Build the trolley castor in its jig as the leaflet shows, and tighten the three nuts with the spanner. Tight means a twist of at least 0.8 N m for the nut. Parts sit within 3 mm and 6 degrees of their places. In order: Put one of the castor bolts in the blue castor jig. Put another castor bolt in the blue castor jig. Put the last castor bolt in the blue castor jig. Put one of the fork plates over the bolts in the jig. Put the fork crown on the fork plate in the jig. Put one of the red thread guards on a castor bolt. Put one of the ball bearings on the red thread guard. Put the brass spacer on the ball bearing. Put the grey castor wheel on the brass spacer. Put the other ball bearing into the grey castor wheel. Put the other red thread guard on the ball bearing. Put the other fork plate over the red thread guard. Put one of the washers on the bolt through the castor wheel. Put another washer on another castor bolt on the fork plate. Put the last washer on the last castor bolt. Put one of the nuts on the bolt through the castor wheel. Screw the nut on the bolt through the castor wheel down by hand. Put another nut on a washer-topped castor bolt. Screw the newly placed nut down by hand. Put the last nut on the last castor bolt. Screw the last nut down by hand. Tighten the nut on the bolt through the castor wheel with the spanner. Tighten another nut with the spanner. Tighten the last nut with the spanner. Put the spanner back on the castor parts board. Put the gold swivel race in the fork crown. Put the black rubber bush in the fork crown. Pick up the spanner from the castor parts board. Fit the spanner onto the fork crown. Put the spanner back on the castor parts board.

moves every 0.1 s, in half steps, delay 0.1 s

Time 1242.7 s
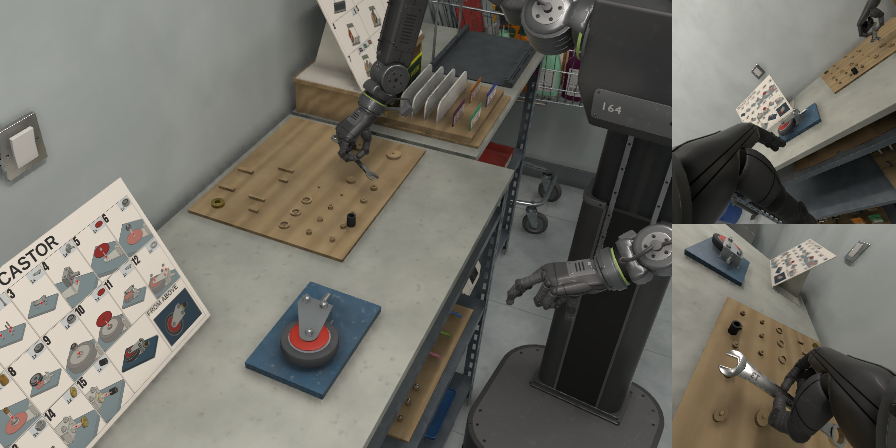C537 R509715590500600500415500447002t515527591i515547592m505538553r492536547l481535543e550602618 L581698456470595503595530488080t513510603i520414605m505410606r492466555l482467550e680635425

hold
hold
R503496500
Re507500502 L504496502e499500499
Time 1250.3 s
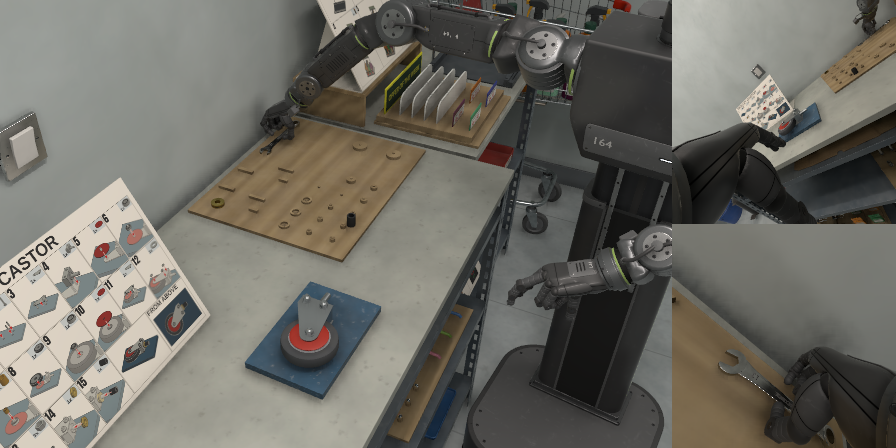C537 R463731642500600500413500549015t514520590i514559592m505537562r492534555l482532549e535640606 L581698456470595503595530488080t513510603i520414605m505410606r492466555l482467550e681638424

Rl500500501
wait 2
R503486500
R503474500
R503462500
R501458499
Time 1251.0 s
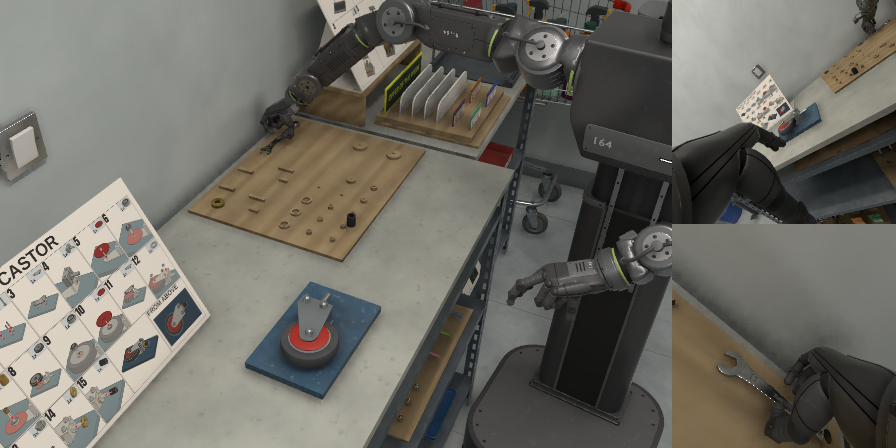C537 R463730642500600500413500549015t514520590i514559592m505537562r492534555l482532550e535639606 L581698456470595503595530488080t513510603i520414605m505410606r492466555l482467550e681638424

R503460497
R503466497
R503478497
R503488500
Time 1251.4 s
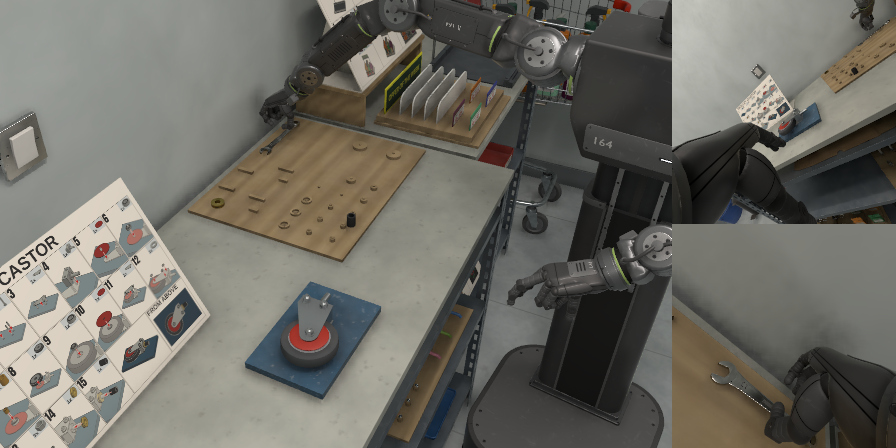C537 R463723642500600500413500549015t514520590i514559592m505537562r492534555l482532550e536633607 L581698456470595503595530488080t513510603i520414605m505410606r492466555l482467550e681638424

hold
hold
hold
L485502495
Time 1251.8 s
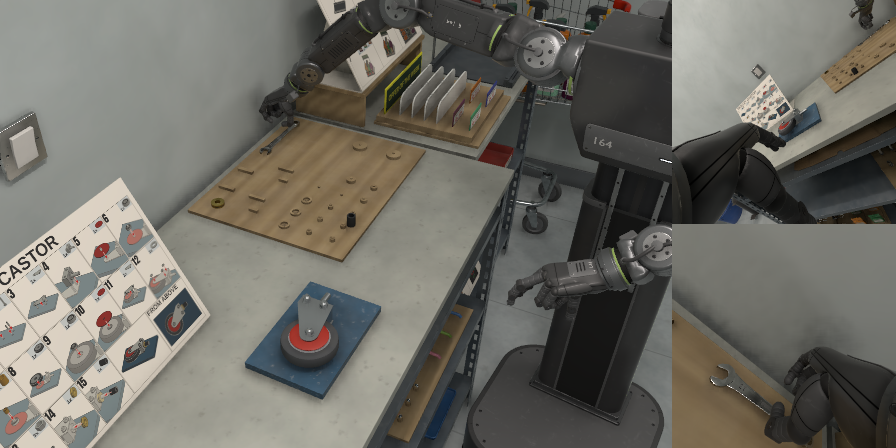C537 R463722642500600500413500549015t514520590i514559592m505537562r492534555l482532550e536632607 L581698456470595503595530488080t513510603i520414605m505410606r492466555l482467550e681638424

L465506488
L442510479
L427512474500498500500
L412512473
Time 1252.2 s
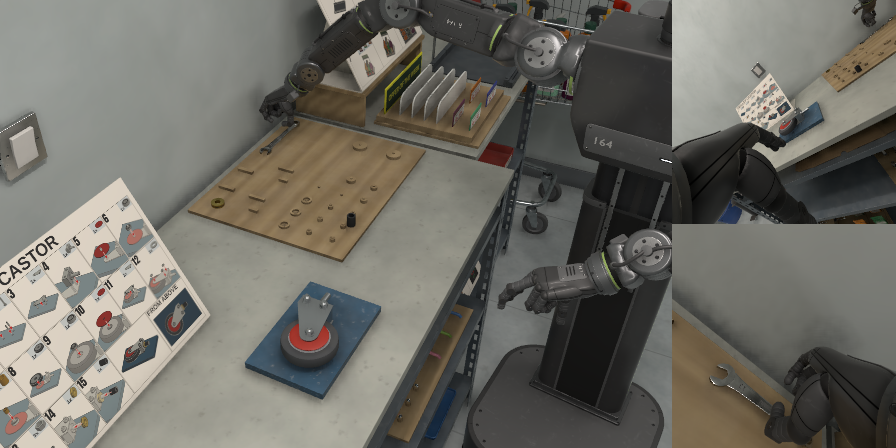C537 R463722642500600500413500549015t514520590i514559592m505537562r492534555l482532550e536632607 L575699454471595503595530488080t513510603i520414605m505410606r492466555l482467550e675637424

L405512471
L400514471
L400514471500498500500
L404514470
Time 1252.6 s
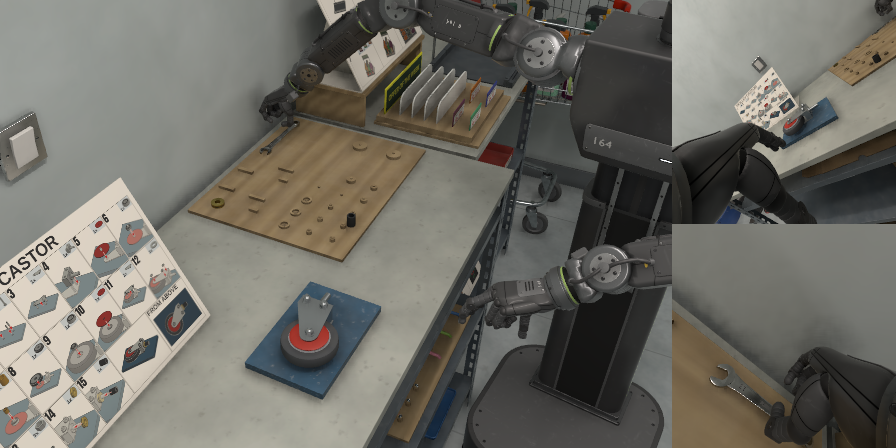C537 R462722642500600500413500549015t514520590i514559592m505537562r492534555l482532550e536632607 L559702449471596504595529488080t513510603i520414605m505410606r492466555l482467550e659634428

L410510470
L422506472e399474576
L438500478497498503500e422494563
L464500486
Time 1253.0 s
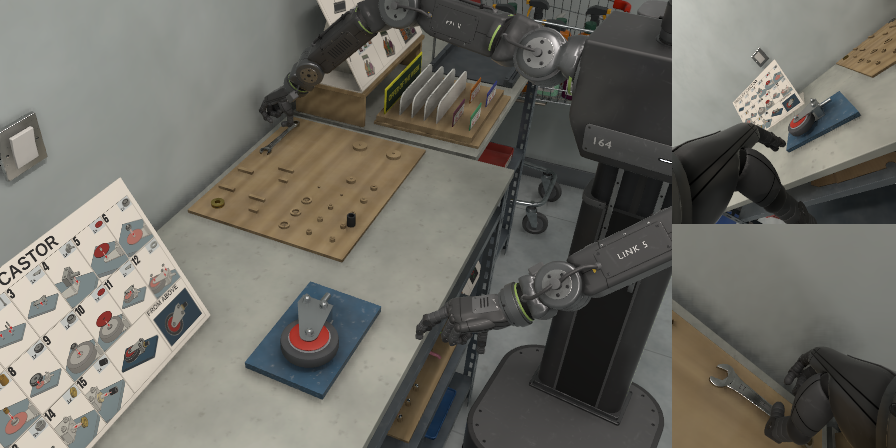C537 R462722642500600500413500549015t514520590i514559592m505537562r492534555l482532550e537632607 L542705444471596504595529489080t513510603i520414605m505410606r492466555l482467550e638627441

hold
hold
hold
L503498500
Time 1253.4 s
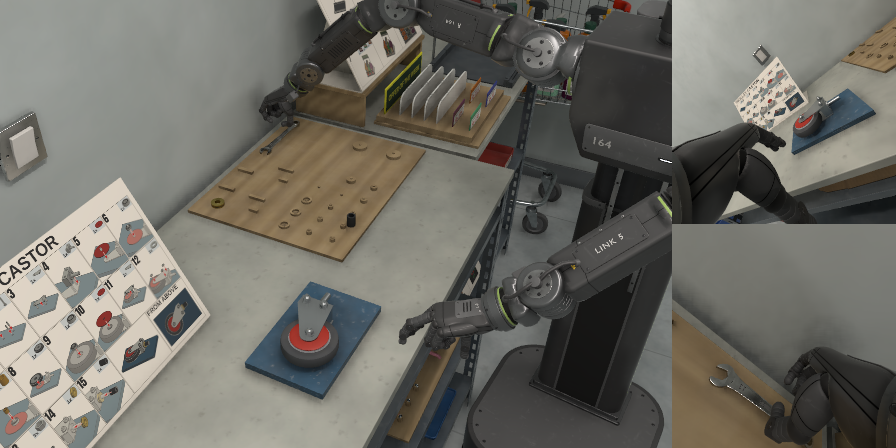C537 R462722642500600500413500549015t514520590i514559592m505537562r492534555l482532550e537632607 L538705442471596503595529489080t513510603i520414605m505410606r492466555l482467550e632627445

R503496500
R503480500
R506458500
R506432500
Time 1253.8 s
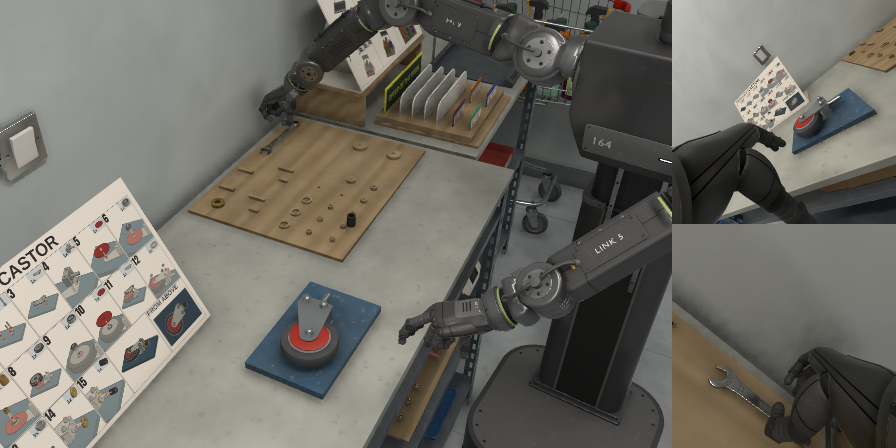C537 R462720642500600500413500549015t514520590i514559592m505537562r492534555l482532550e537631607 L537705442471596503595529489080t513510603i520414605m505410606r492466555l482467550e632627445

R504416499
R503408497
R501412499500500500500
R501426499
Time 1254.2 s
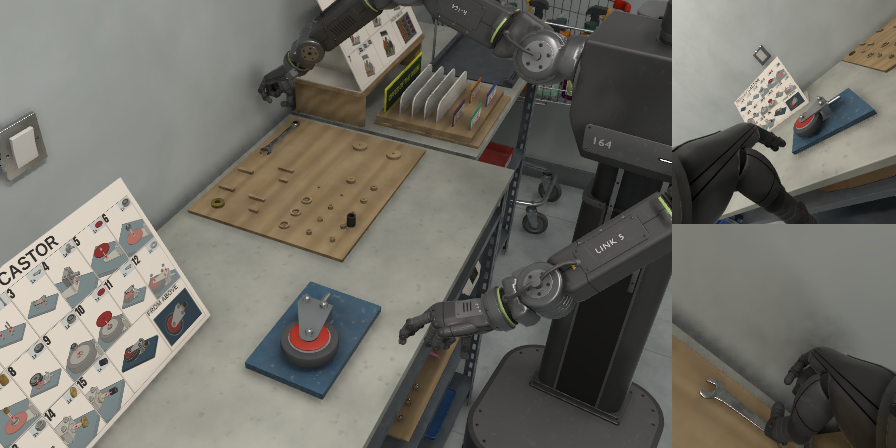C537 R463706642500600500413500549015t514520590i514559592m505537562r492534555l482532550e540621608 L537705442471596503595529489080t513510603i520414605m505410606r492466555l482467550e632627445

R503444500
R503466500
hold
hold
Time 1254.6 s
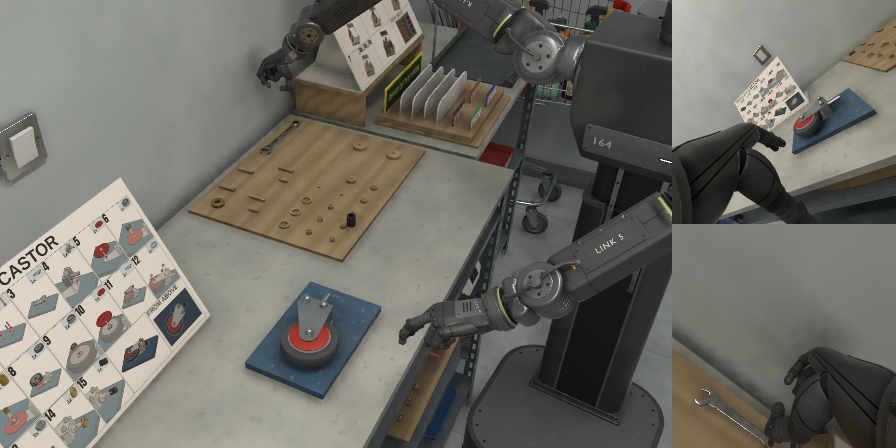C537 R463698642500600500413500549015t514520590i514559592m505537562r492534555l482532550e542614608 L537705442471596503595529489080t513510603i520414605m505410606r492466555l482467550e632627445

hold
R503498497
R502502487500496497500
R499514463501488492500e493510498
R497530428503478482500e488516495
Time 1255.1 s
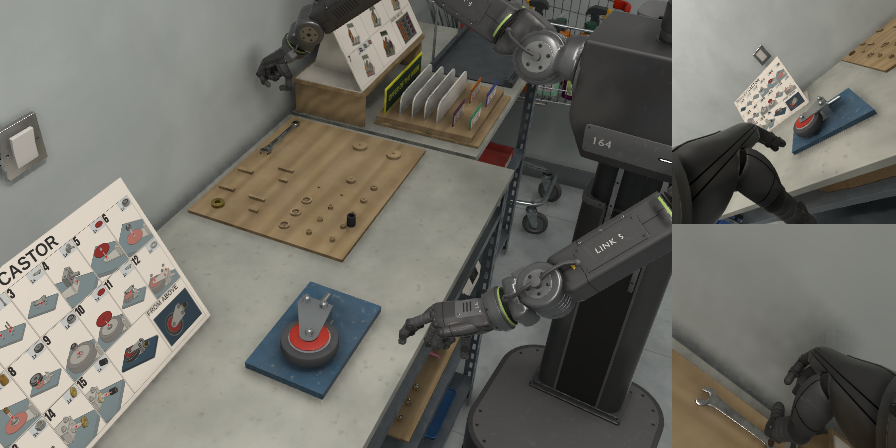C537 R462697641500600500413500549015t514520590i514559592m505537562r492534555l482532550e543614608 L537705442471596503595529489080t513510603i520414605m505410606r492466555l482467550e632627445

R497546391506466473500e481524490
R499552360512456468500e473526481
R499552338519446467500e468530475
R495540331527440471500e468534472
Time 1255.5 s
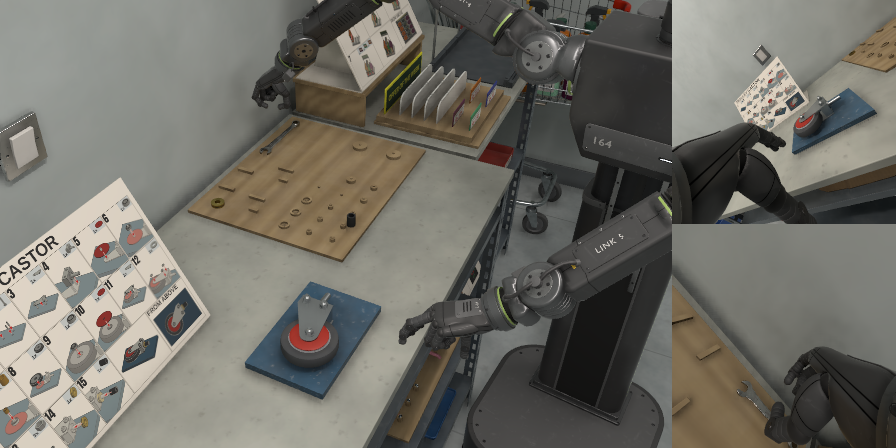C537 R462705625514599505406512532015t514520590i514559592m505537562r492534555l482532550e540616606 L537705442471596503595529489080t513510603i520414605m505410606r492466555l482467550e632628445

R489524331534440481500e468538472
R480504341539442495500e469542474
R471482352539448511500e475540477
R463462367535454522500e476540479
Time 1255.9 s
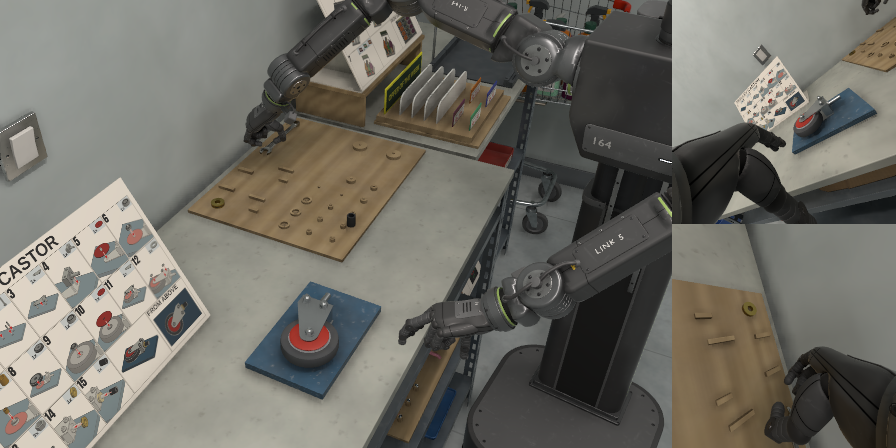C537 R460710596521593531402522501015t514520590i514559592m505537562r492534555l482532550e534622601 L537705442471596503595529489080t513510603i520414605m505410606r492466555l482467550e632627445

R460450386529464530500e481536482
R463444407523474533500e484534485
R472450432515482529500e489524488
R481462458509490522500e493516493
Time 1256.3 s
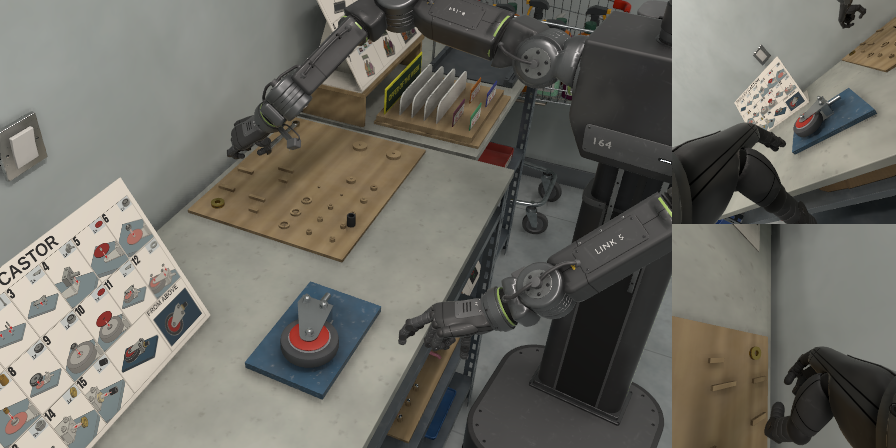C537 R453702575498586552402509481015t514520590i514559592m505537562r492534555l482532550e531628598 L537705442471596503595529489080t513510603i520414605m505410606r492466555l482467550e632627445

R494480481503494513500e497508497
hold
R503496500
hold
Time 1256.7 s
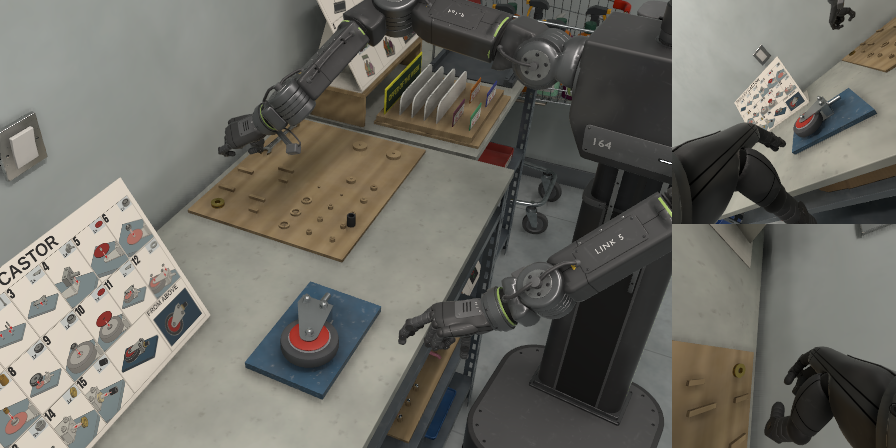C537 R450698569487583554403500476015t514520590i514559592m505537562r492534555l482532550e530629597 L537705442471596503595529489080t513510603i520414605m505410606r492466555l482467550e632627445

hold
R491510502t499495500i499505499
R477524504t499492501i499507500
R460542509t499493500i499506500
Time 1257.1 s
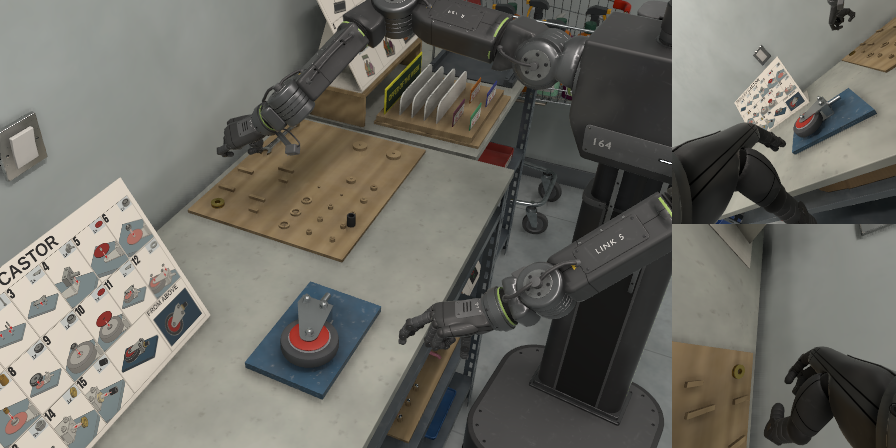C537 R449699569487583554403500476019t514518590i514561591m505537562r492534555l482532550e530630597 L537705442471596503595529489080t513510603i520414605m505410606r492466555l482467550e632627445

R448556511
R440570513
R438578512
R451582508
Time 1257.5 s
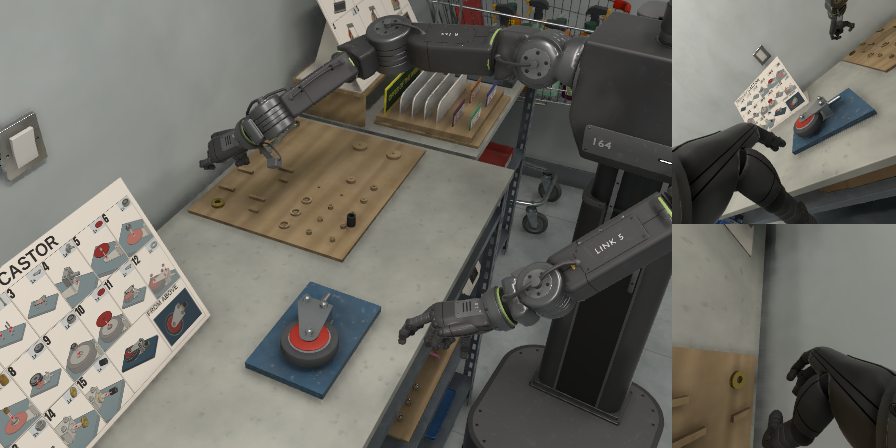C537 R438709571487583554403501477026t513512590i513566592m505537562r492534555l482532550e528648594 L537705442471596503595529489080t513510603i520414605m505410606r492466555l482467550e632627445

R467578502
R484564500
R497550500
R503530500
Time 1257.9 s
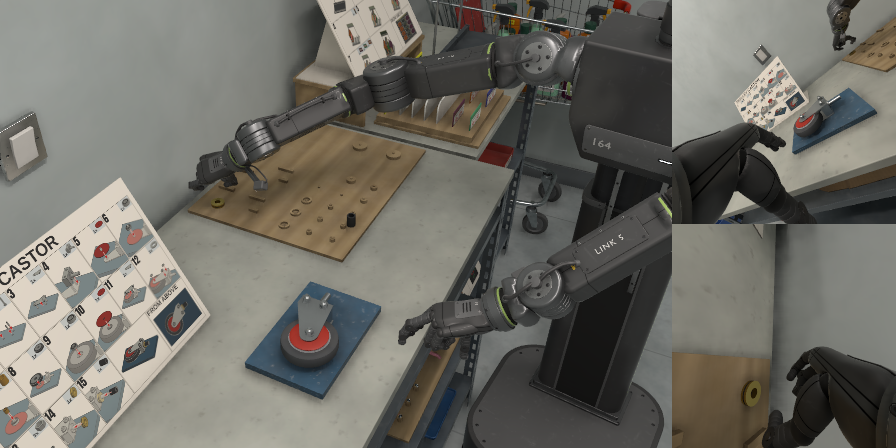C537 R432722572488583554403501477026t513512590i513566592m505537562r492534555l482532550e527664583 L537705442471596503595529489080t513510603i520414605m505410606r492466555l482467550e632627445

hold
hold
hold
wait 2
R504496502
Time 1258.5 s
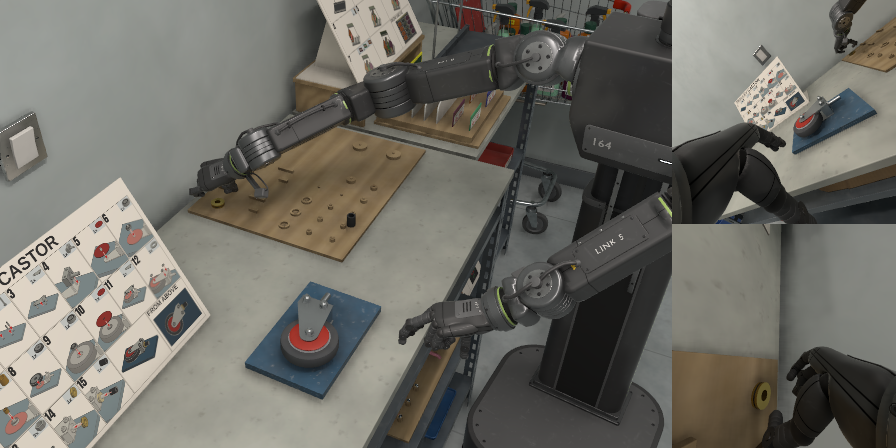C537 R432725572487583554403500476026t513512590i513566592m505537562r492534555l482532550e528667581 L537705442471596503595529489080t513510603i520414605m505410606r492466555l482467550e632627445

R504494502
hold
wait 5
R505508503
R508518503
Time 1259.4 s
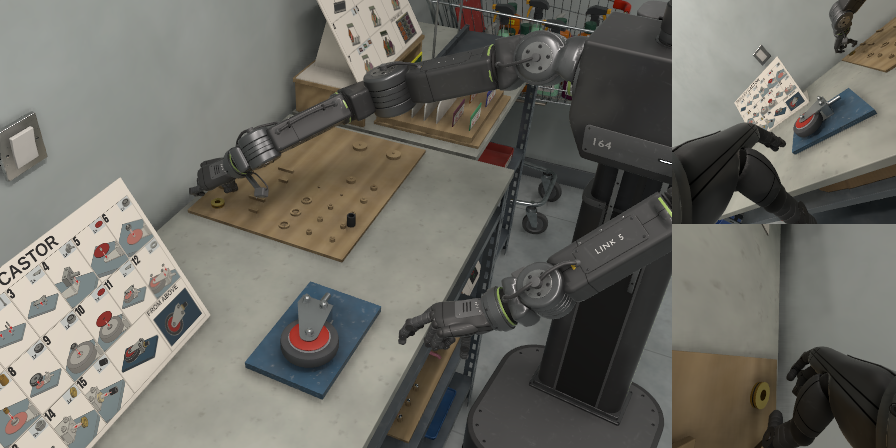C537 R432725572487583554403500476026t513512590i513566592m505537562r492534555l482532550e528667582 L537705442471596503595529489080t513510603i520414605m505410606r492466555l482467550e632627445

R510528505
R510530505
R507526502
R506518500
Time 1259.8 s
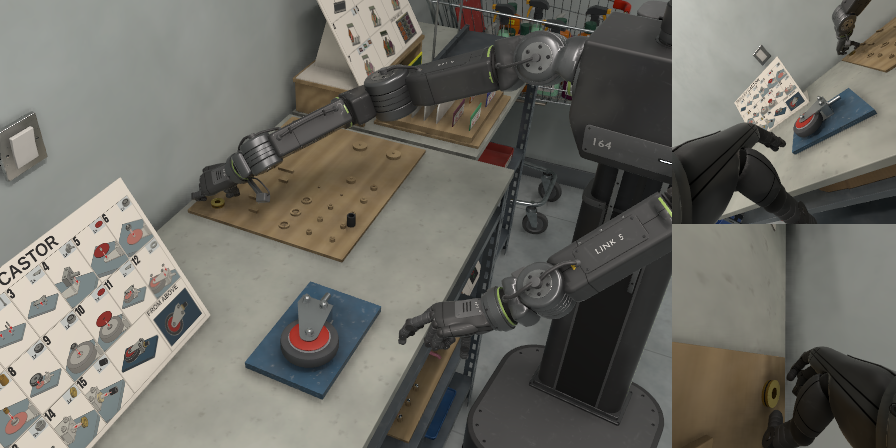C537 R433729572487583554403500476026t513512590i513566592m505537562r492534555l482532550e528669581 L537705442471596503595529489080t513510603i520414605m505410606r492466555l482467550e632627445

R504510502
hold
Rt501500500
hold
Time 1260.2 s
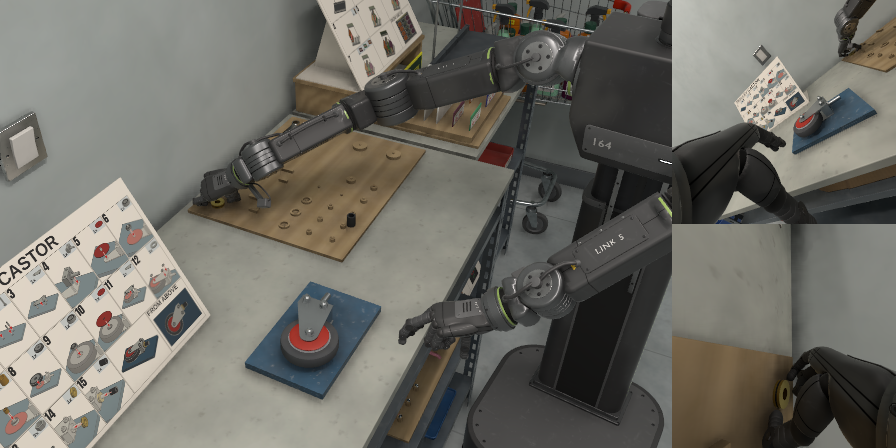C537 R433732572487583554403500476026t513512590i513566591m505537562r492534555l482532550e528670579 L537705442471596503595529489080t513510603i520414605m505410606r492466555l482467550e632627445

hold
Rt501504500i501495500
Rt500504500
hold
Rt500502500i500495500
Rt500502500
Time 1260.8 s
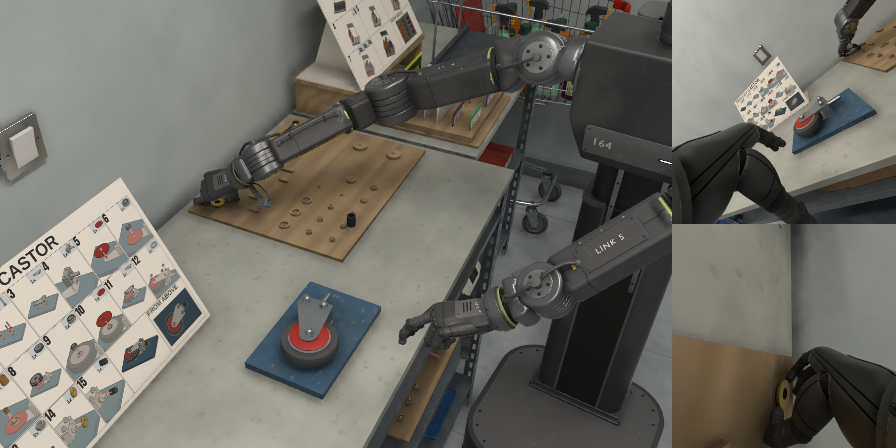C537 R433732572486583554403500476021t513516590i514562591m505537562r492534555l482532550e528670579 L537705442471596503595529489080t513510603i520414605m505410606r492466555l482467550e632627445

Ri501495500
Rt501503500i501495500
Rt501504500
Rt500499500i500499500
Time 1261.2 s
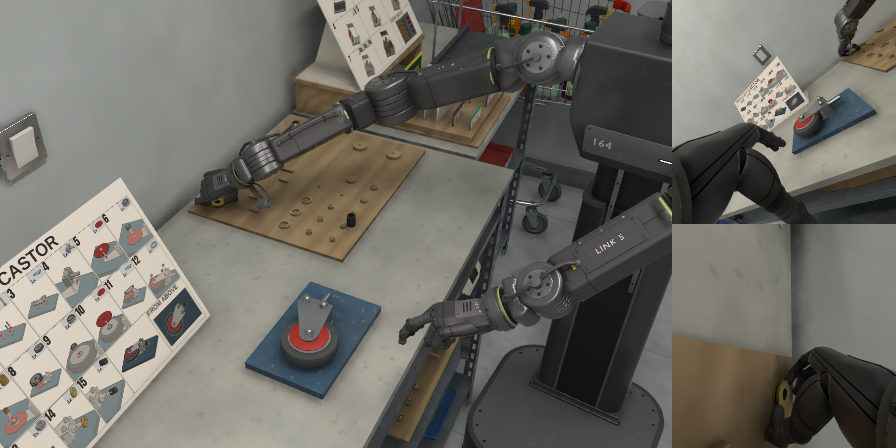C537 R433732572486583554403500476016t514518590i514558591m505537562r492534555l482532550e528670579 L537705442471596503595529489080t513510603i520414605m505410606r492466555l482467550e632627445

Rt500502499i500497499m500499499r500500499l500501499
Rt500504499i500495498m500500497r500500497l501500498
Ri501496499m500500497l501500498
Rt501504499i501494499m500500497r500500498l501500498
Rt501504499m500500497r500500498l501500498
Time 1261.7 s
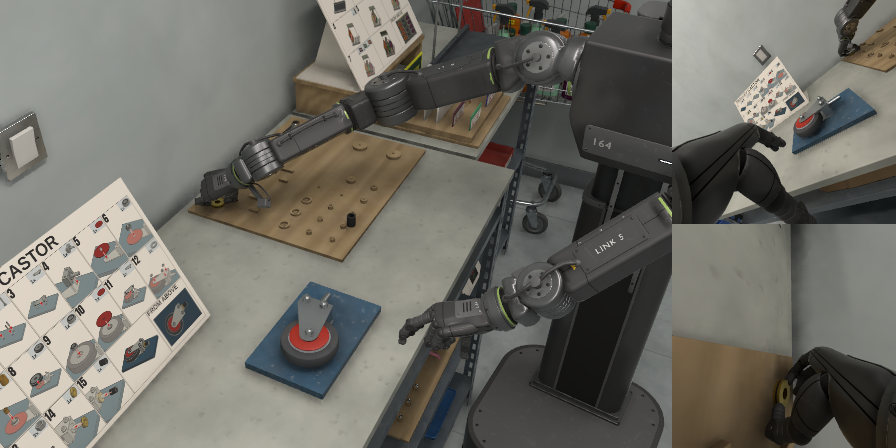C537 R433732572486583554403500476015t513520590i514557591m505537560r492534553l482533548e528670579 L537705442471596503595529489080t513510603i520414605m505410606r492466555l482467550e632627445

Rr500500498l500500498
Rt500504499m500500497r500500498l500500498
R504498502t500503499r500500498l500500498
R504496502i501495499m500500498r500500498l500501498
R504492502t500502499r500501499l500501499
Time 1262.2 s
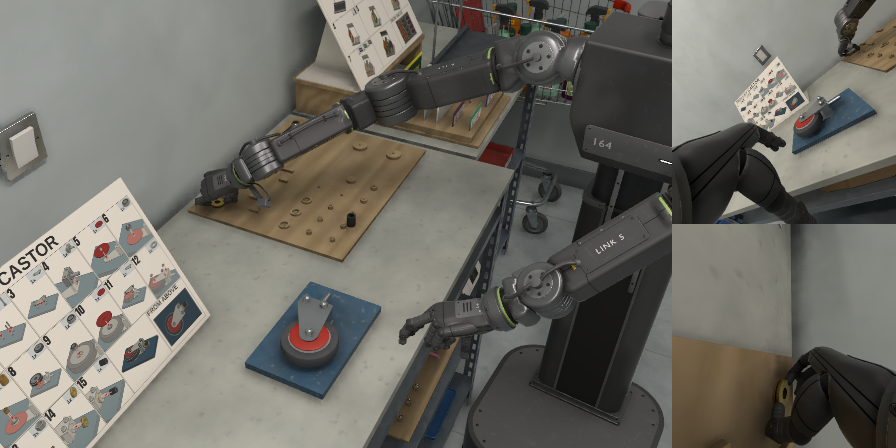C537 R433732572486583554403500476014t514520590i514557591m505537556r492534550l482533545e528670579 L537705442471596503595529489080t513510603i520414605m505410606r492466555l482467550e632627445

R504486502i501496499l500501500
R506482500t500501500m500500501
R506480500r499500501l500500501
R507482502t500501499m500500502
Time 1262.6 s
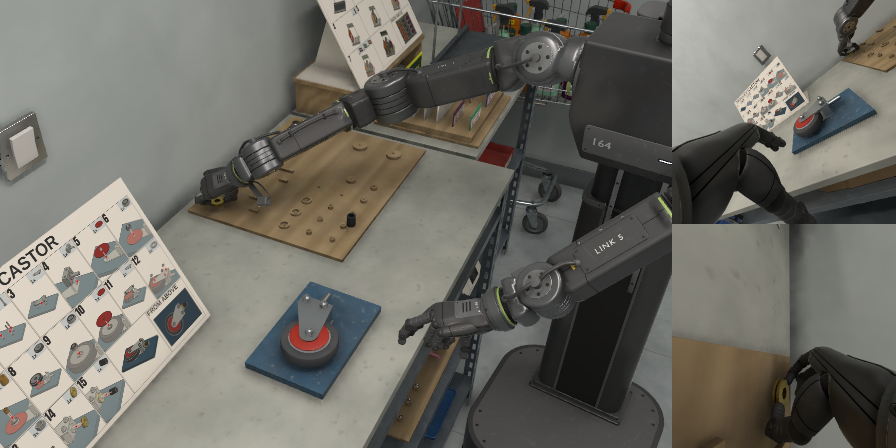C537 R433731572487583554403500476014t514520591i515558592m505537555r492535549l482534544e528669580 L537705442471596503595529489080t513510603i520414605m505410606r492466555l482467550e632627445

Rl500500501
R504494502
hold
hold
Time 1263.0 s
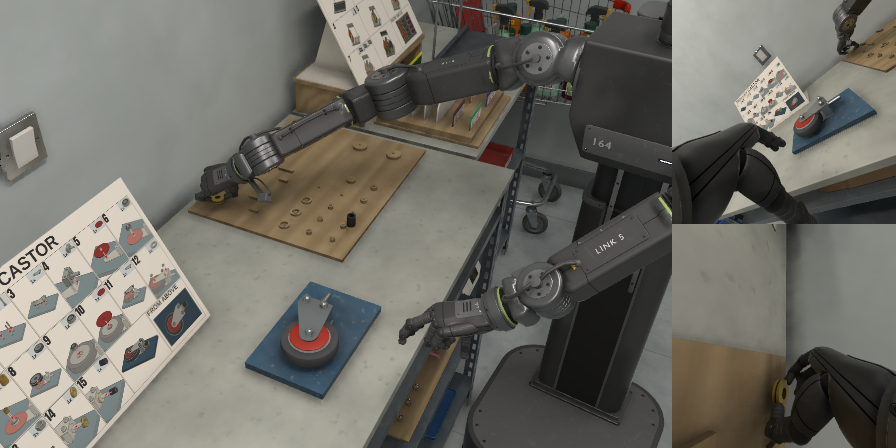C537 R433729573487583554403500476015t514520590i515558592m505537557r491534550l482534545e528668582 L537705442471596503595529489080t513510603i520414605m505410606r492466555l482467550e632627445

hold
R506482500
R507468496497502500500
R519460483486506502500
R535460464471510504500e503460543
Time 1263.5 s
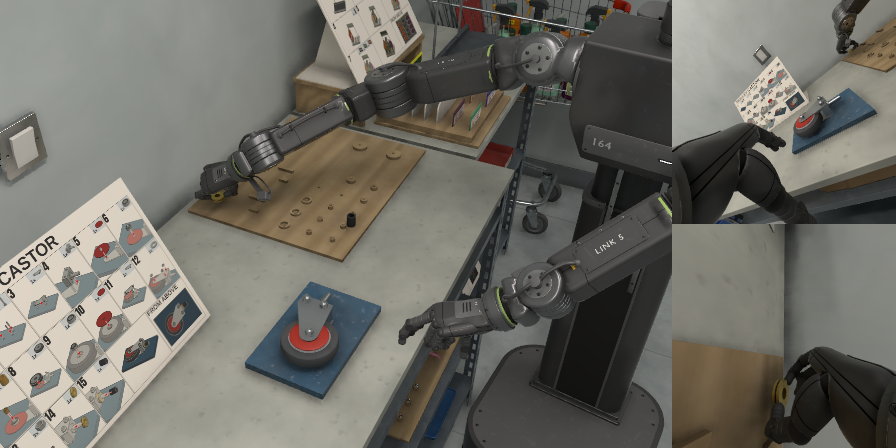C537 R433727572487583554403500476015t514520590i515558592m505537557r491535550l482534545e528667583 L537705442471596503595529489080t513510603i520414605m505410606r492466555l482467550e632627445

R553470442459514505500
R566480426451516505500
R575490415447518504500
R578496413447518504500
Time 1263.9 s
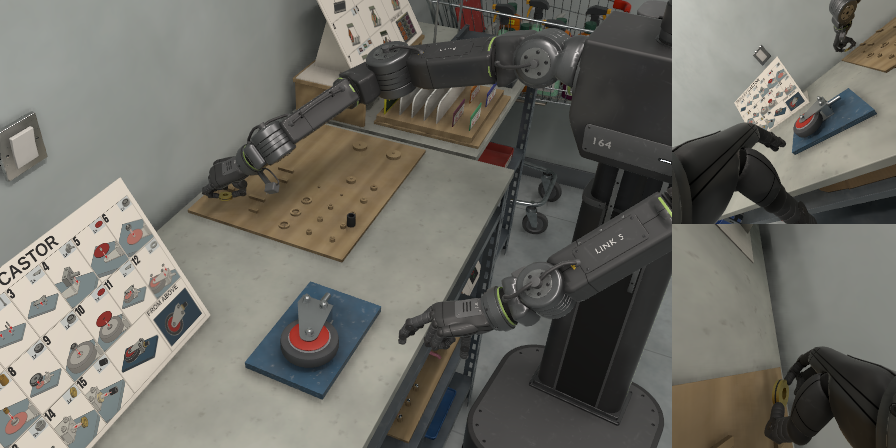C537 R441722563487592537402493484015t514520590i515558592m505537557r491535550l482534546e529659592 L537705442471596503595529489080t513510603i520414605m505410606r492466555l482467550e632627445

R579496411446518505500
R579496411446518505500i500496498
R579496411446518505500
R578498413446518505500
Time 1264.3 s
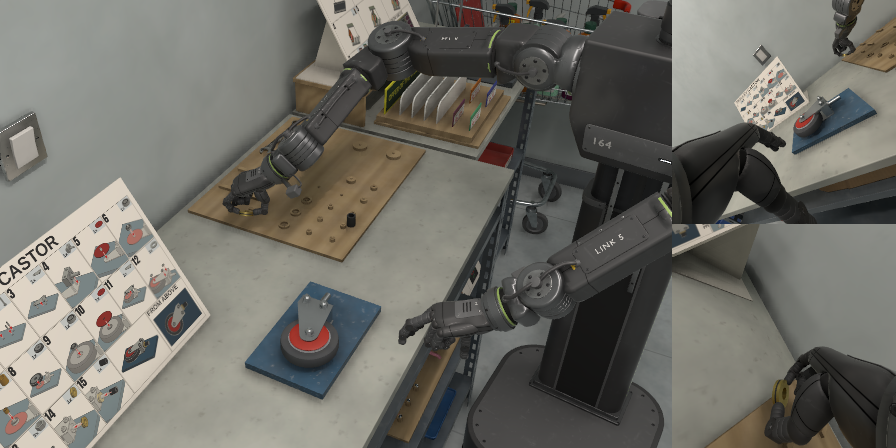C537 R454722546486599507401486499015t514520590i515557592m505537557r491535550l482534546e530651596 L537705442471596503595529489080t513510603i520414605m505410606r492466555l482467550e632627445

R578498413446518505500e501502501
R579498414446518505500e507524505
R578496413446518505500
R578498413446516505500
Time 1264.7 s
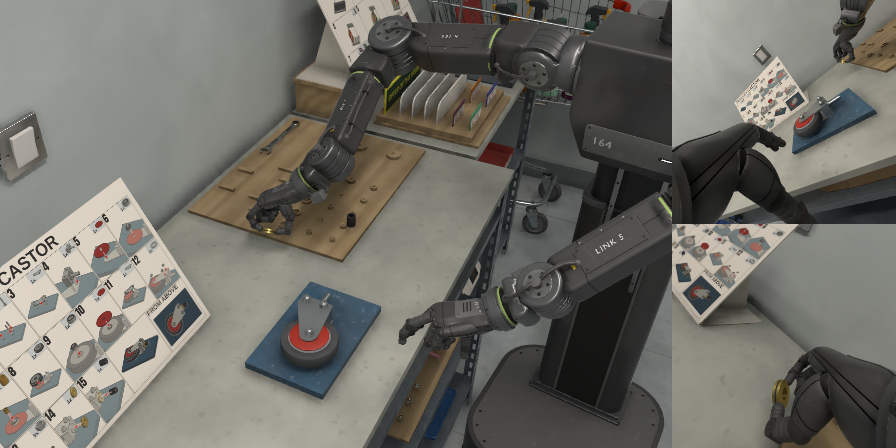C537 R467721530482596478402485514014t514520590i514557591m505537557r491535550l482534546e530650597 L537705442471596503595529489080t513510603i520414605m505410606r492466555l482467550e632627445

R575498413446516505500
R576500414447516507500
R578502413447518507500e550624478
R579504411447518507500e555624465
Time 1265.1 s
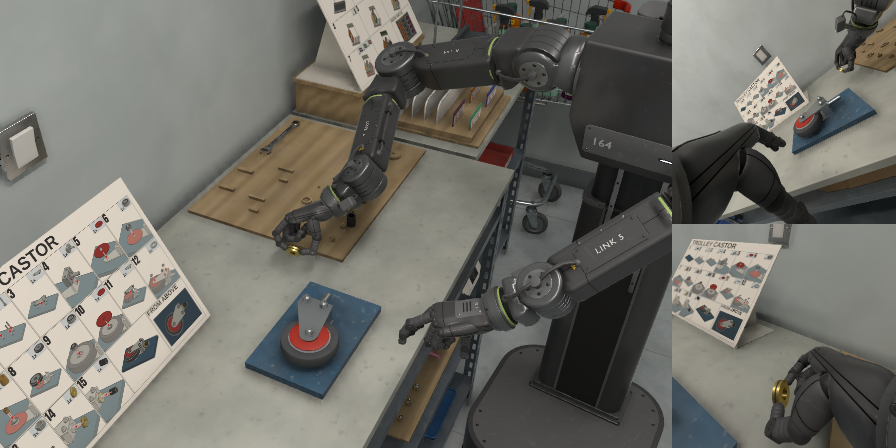C537 R480721514475583451405489529014t514520590i514557591m505537557r491535550l482534546e536667598 L537705442471596503595529489080t513510603i520414605m505410606r492466555l482467550e632627445

R573508414447518507500e559620456
R566516421453516507500e563610450
R550526442464510505500
R535532464477506504500
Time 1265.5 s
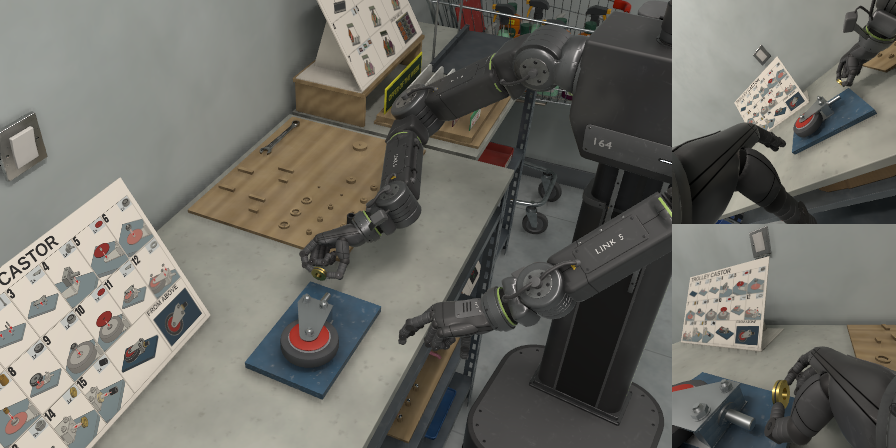C537 R492722498466564431409497542014t514520590i514557591m505537557r491535550l482534546e546688591 L537705442471596503595529489080t513510603i520414605m505410606r492466555l482467550e632627445

R519524486489502502500
R509512495
hold
hold
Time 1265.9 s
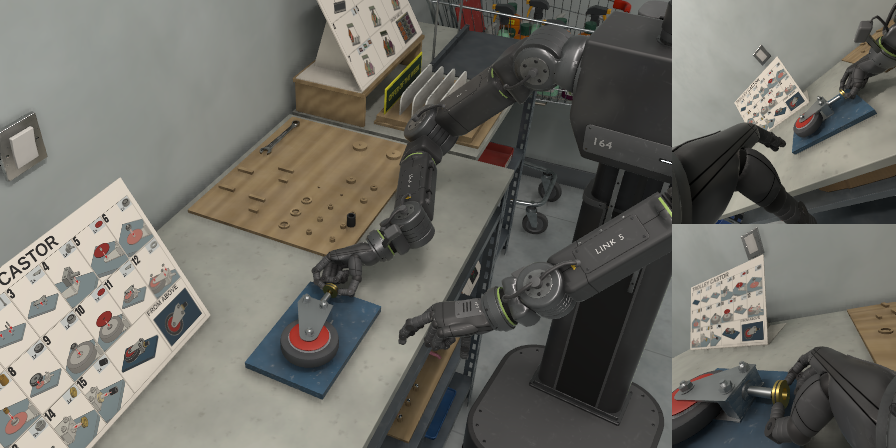C537 R496727493463556426410500544014t514520590i514557591m505537557r491535550l482534546e551695588 L537705442471596503595529489080t513510603i520414605m505410606r492466555l482467550e632627445

hold
hold
hold
R501498501
hold
hold
R501498501
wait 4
Rt499501500r500500501
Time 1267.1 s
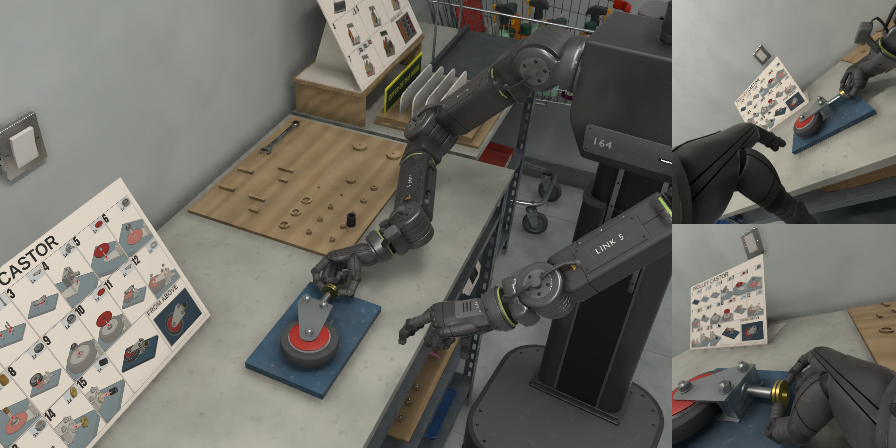C537 R496727493463556426410500544014t514520590i514557591m505537557r491535550l482534546e551695588 L537705442471596503595529489080t513510603i520414605m505410606r492466555l482467550e632627445

hold
hold
R503498497493502504500
R503500495487504506500
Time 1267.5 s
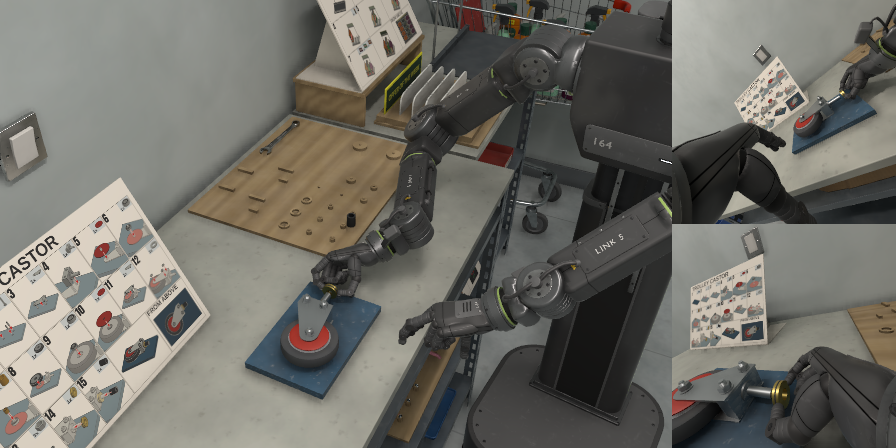C537 R496727493463556426410500544015t514520591i514557591m505537557r491534551l482534546e551695588 L537705442471596503595529489080t513510603i520414605m505410606r492466555l482467550e632627445

R504500496487504506500
hold
hold
hold
